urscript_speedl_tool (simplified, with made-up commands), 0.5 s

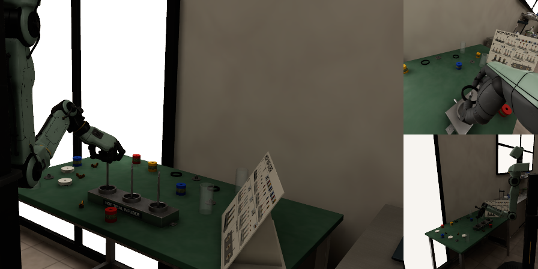R -338 494 1601, 5 91 41, 99 0 -12, 24, tips 23 26 129, 22 86 130, 8 52 85, -13 49 75. Base. Camera 660, 1 23 97, 100 -5 0

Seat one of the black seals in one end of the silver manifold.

speedl(in_tool([-0.055, 0.000, 0.120, 0.00, 0.00, 0.00]), a=5)
rq_move(205)
set_thumb([0.000, 0.000, 0.000])
set_index([0.000, 0.000, 0.000])
set_middle([0.000, 0.000, 0.000])
set_ring([0.000, 0.000, 0.000])
set_base([0.000, 0.000, 0.000])
